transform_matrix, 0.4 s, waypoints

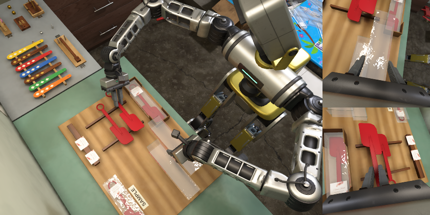R 506 -298 85, 25 51 -82, 95 3 31, 14. L 430 5 92, 2 -50 -87, -100 -4 0, 62. Base. Camera 713 214 1065, -31 -35 -88, -80 60 4
right matrix: -0.187 0.949 0.253 0.506 0.862 0.035 0.506 -0.298 0.472 0.312 -0.825 0.085; gripper: 0.014
left matrix: 0.038 -0.999 0.022 0.430 -0.865 -0.044 -0.500 0.005 0.500 0.000 -0.866 0.092; gripper: 0.062
base: 0.000 0.000 0.000

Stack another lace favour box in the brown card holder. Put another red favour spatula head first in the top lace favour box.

right matrix: -0.190 0.951 0.244 0.442 0.859 0.040 0.510 -0.301 0.475 0.307 -0.825 0.092; gripper: 0.010
left matrix: 0.039 -0.999 0.024 0.431 -0.864 -0.045 -0.501 0.005 0.501 -0.001 -0.865 0.092; gripper: 0.058
